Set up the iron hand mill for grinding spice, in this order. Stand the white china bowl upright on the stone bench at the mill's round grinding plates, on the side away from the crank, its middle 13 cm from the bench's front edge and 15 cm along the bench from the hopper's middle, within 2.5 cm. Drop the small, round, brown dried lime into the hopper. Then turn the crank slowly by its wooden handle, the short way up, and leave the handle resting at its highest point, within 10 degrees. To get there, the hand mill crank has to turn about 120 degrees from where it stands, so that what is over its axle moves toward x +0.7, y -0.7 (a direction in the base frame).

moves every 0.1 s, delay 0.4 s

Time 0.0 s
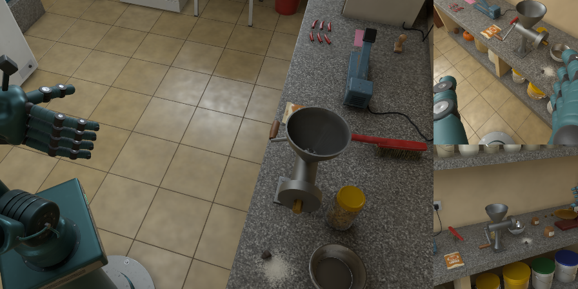C553 R432625360579547539546497411126t500424645i535574647m512574647r488574647l465574647

hold
R502502500498502500500t500503500i500496500m500496500r500496500l500496500
R505506501496504500500t500507500i500493500m500493500r500493500l500493500
R510511502492506500500t500510500i500490500m500490500r500490500l500490500
R514515501490507499500t500511500i500490500m500490500r500490500l500490500
R517518501488508500500t500509499i500489499m500489499r500489499l500489499
R518519500488508500500t500508499i500489499m500489499r500489499l500489499
R519518501487508500500t500506500i500489500m500489500r500489500l500489500
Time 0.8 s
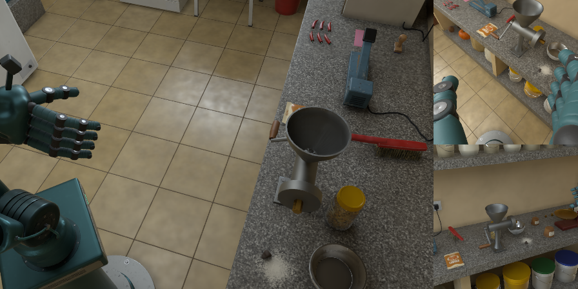C553 R434626360580548535543494410122t500429645i535568647m512568647r488568647l465568647

R517516500489506500500t500506499i500490500m500490500r500490500l500490500
R514513499491505501500t500507499i500489500m500489500r500489500l500489500
R513512498493503501500t500508499i500488500m500488500r500488500l500488500
R513511498494503501500t500510500i500488500m500488500r500488500l500488500
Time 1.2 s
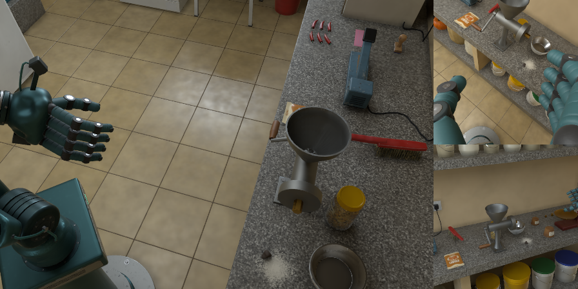C553 R440633360583553518534479408098t500438645i535555646m512555646r488555646l465555646

R513511499494503501500t500510500i500488500m500488500r500488500l500488500
R515513499493502501500t500511500i500488500m500488500r500488500l500488500
R521518498490502502500t500511500i500495500m500495500r500495500l500495500
R527523495487503502500t500511500i500495500m500495500r500495500l500495500
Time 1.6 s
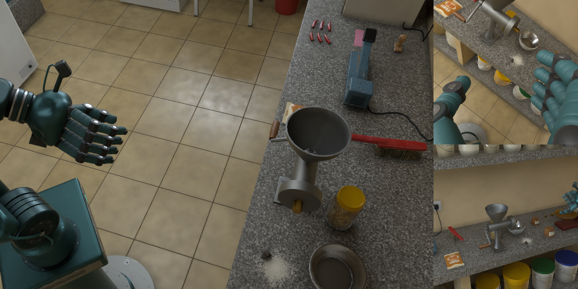C553 R446639359583555506528468409079t500445644i535542646m512542646r488542646l465542646

R533528495485502503500t500510500
R539532492485500504500t500511500
R543536490485499505500t500502500
R545538488485497505500t500509498i500496499m500496499r500496499l500496499
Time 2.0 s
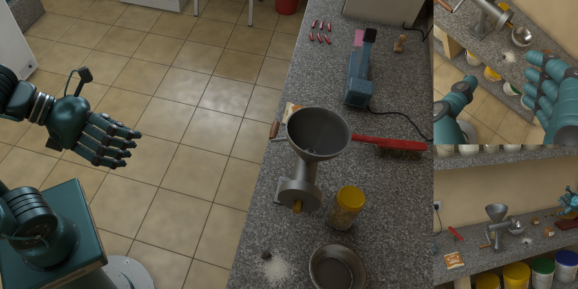C553 R453645358582557497526458413059t500455645i535531647m512531647r488531647l465531647

R545537487486495505500t500502500i500499500m500499500r500499500l500499500
R545537486487494505500t500505500
R545537486488493505500t500504499i500499500m500499500r500499500l500499500
R544537485489492504500t500512497i500496499m500496499r500496499l500496499
